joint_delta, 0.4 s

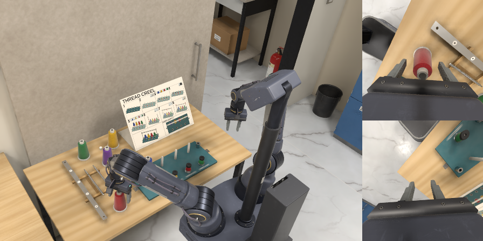R joints -12 19 -33 110 -12 48 29, 395 -333 180, -1 0 -100, 64 77 0, 43. L joints 41 35 25 107 -50 45 -43, 421 352 76, 0 0 -100, 87 50 0, 85. Torso joints 574. Base. Camera -525 847 1436, 58 -51 -64, -62 -78 7

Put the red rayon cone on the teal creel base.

L501499501499502502498449
